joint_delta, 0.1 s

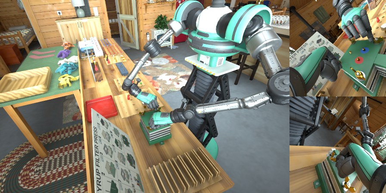R joints 55 11 -75 48 116 -83 -107, 398 33 113, -22 26 -94, -61 72 34, 0, tips 21 44 80, 17 50 125, 6 43 75, -10 40 66, -22 39 60. L joints 37 60 -72 100 43 -10 17, 470 158 112, 27 -22 -94, -72 61 -35, 0, tips 21 -43 80, 20 -35 118, 7 -44 74, -10 -40 66, -22 -38 60. Torso joints 439. Base. Camera 736 660 719, -33 -74 -58, -90 44 -5

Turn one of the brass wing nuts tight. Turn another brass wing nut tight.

R494521503524500506509500t500500500i501489496m500500500r500499501l500500500 L622505359482596550442500t501500500i498492504m500500500r500500500l500500501 B500500500
